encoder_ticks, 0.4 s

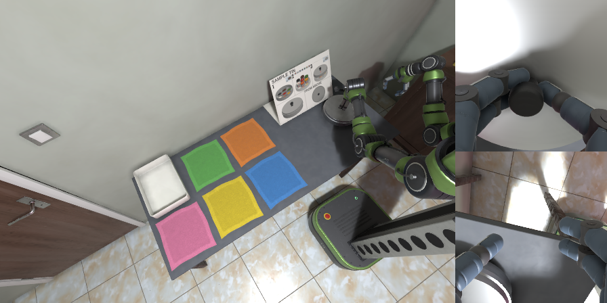R joints 28 12 108 29 -91 139, 524 -400 913, 0 0 -100, -93 -37 0, 53, tips 0 -36 145, 12 35 147, -12 34 147. L joints -33 36 61 17 -63 153, 613 -154 851, -3 3 -100, 55 -83 -4, 10, tips 0 14 144, 12 -10 146, -12 -17 146. Torso joints 614. Base. Camera 144 771 1980, 44 -14 -89, -48 -87 -10
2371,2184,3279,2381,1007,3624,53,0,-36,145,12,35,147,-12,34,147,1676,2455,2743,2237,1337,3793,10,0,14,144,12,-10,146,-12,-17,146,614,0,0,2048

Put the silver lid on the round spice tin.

2371,2186,3278,2381,1007,3625,53,0,-36,145,12,34,147,-12,34,147,1676,2457,2734,2236,1338,3794,0,0,2,139,12,0,142,-12,-4,142,614,0,0,2048
